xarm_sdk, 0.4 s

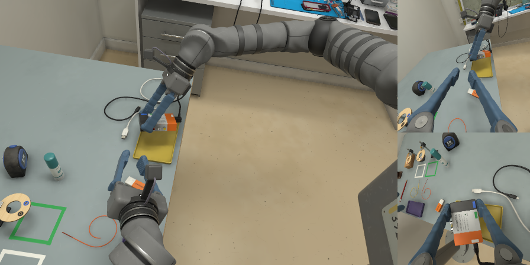R 583 -342 890, 42 49 -77, 38 -86 -34, 64. L 553 -157 958, 38 -85 -35, -86 -20 -46, 24. Camera 400 174 1500, 4 -64 -77, -97 -20 11
right.set_servo_cartesian([583.0, -341.5, 889.6, -156.0, -32.9, 10.2])
right.set_gripper_position(439)
left.set_servo_cartesian([552.7, -156.9, 958.2, -127.1, -54.7, -124.1])
left.set_gripper_position(165)

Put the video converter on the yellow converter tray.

right.set_servo_cartesian([572.9, -331.9, 882.8, -162.6, -34.8, 34.0])
right.set_gripper_position(355)
left.set_servo_cartesian([552.5, -156.9, 958.2, -127.1, -54.8, -124.1])
